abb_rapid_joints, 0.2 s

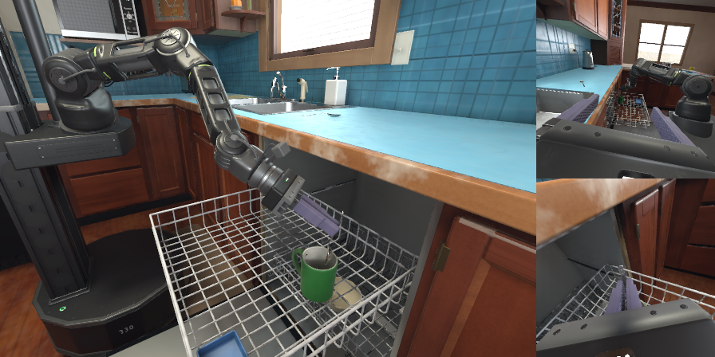R joints 24 67 -62 80 -27 -34 63, 465 -814 754, 52 -67 -53, -79 -62 0, 7. L joints 91 70 103 127 -13 54 102, 384 79 1077, 3 -98 -17, -99 -1 -14, 110. Torso joints 505. Camera 142 -1099 1031, 48 79 -38, 85 -52 -1
T_ROB_R: MoveAbsJ [24.3,66.9,-61.8,79.7,-26.8,-33.9,62.7], vmax, fine, tool0;
T_ROB_R: g_MoveTo 6.7;
T_ROB_L: MoveAbsJ [90.7,70.4,103.0,127.4,-12.7,54.3,102.3], vmax, fine, tool0;
T_ROB_L: g_MoveTo 110.0;
Set_torso [504.8];

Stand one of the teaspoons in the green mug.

T_ROB_R: MoveAbsJ [26.1,71.1,-60.6,77.7,-22.2,-34.7,60.4], vmax, fine, tool0;
T_ROB_R: g_MoveTo 0.4;
